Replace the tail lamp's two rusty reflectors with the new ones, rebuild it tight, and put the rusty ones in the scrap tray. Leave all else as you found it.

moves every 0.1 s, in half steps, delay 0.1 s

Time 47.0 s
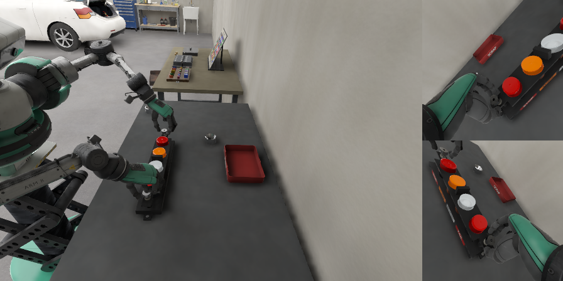C536 R457629357500600500592500540032t515523624i524570625m506570625r490541562l478539556e379576283 L456628444500600501408499538032t515477624i523430625m507430625r490460564l478460558e378571516

R502500500500594500500r500500502 L502500502498592500500r500500502
R502500500500596500500r500500502l501500502 L504500500498592500500
R502500500500596500500 L502502500498594500500e529540487
R502500500500602500500r500499501e567480565 L500500500498602500500
R500500500500610502500r500499501e570472579 L500500500500610500500
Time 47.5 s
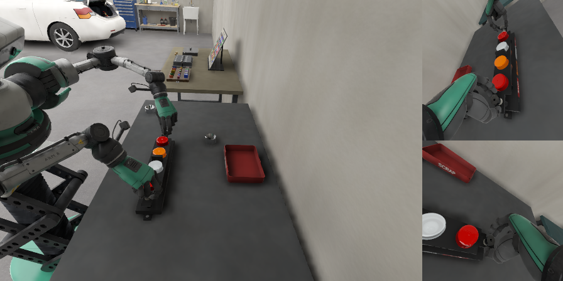C536 R457629357501600501591500459032t515523624i524570625m506570625r490541565l479539559e391574293 L457628444500600500466500594032t515476624i523430625m507430625r490460566l479460559e382578514

R500498500498618502500t500505500i500495500m500495500 L502498500500618500500t500495500i500505500m500505500
R500500500498620504500e564478595 L500498498500620500500
R498502502498592502500t500505500i500495500m500495500e542470578 L500500498500592502500i500505500m500505500
R498498502498542502500t500505500i500495500m500495500e516470541 L500498498500542502500t500496500i500505500m500505500
R496496500500498502500t500501500i500499500m501500500 L498498500502496500500t500496500i500505500m500505500
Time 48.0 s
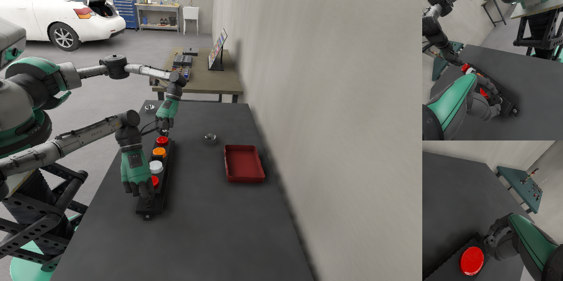C536 R457629357501600500534500406021t515528625i524564625m506565625r490540566l479539559e403567311 L457628444500600499544501590021t515472624i524435626m507436625r490460566l479460559e397581500

R496496500500472502500t501508498i500497499m500497499r500500499e489488485 L496498502502472498500t500501500i500501500m500501500
R498496500500450500500t501518494i499493497m499492496r500500497l500500498 L498498502502450500500t501490497i499505498m499503498r500500499l500500499
R498498500500426500500t501523491i498489496m499489495 L500498502500424500500t503479493i499509497m499508496r500500497l500500497e452494552
R498496498500404500500t501524490i498489496m499489495r500500497l501500497 L500496502500402500500t503472489i498513495m499513494l501500497
R498494498500390500500t500524490m500489495r500500497 L498494500500390498500t503475490i498514495r500500497e431480557
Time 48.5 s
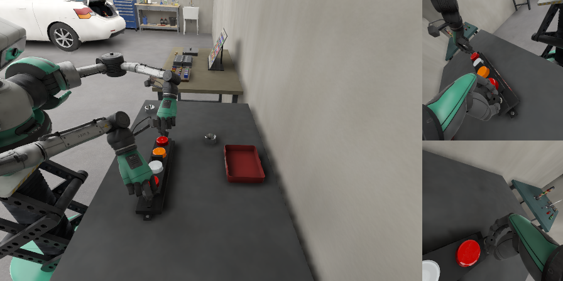C536 R457629358500600500575501434016t517532624i523562624m506563625r490540563l479539557e396566301 L457628444499600500494500600016t515468623i524436625m506438625r490460563l479460557e388580510

R500494496500388500500l501501498 L498494498500390498500t503475491i497515495m500513495r500500497l501499498
R500494496500396498500t499523491i498489496r500500497l500500498 L498494498500398498500l500500498
R500494496500402498500l500500498 L498494498498404498500t503475490r500500497l500500498
R500494498500406498500 L500494498500406500500r500500497l500500498
R502494498500406498500r500501497l500501498 L500494498500406500500
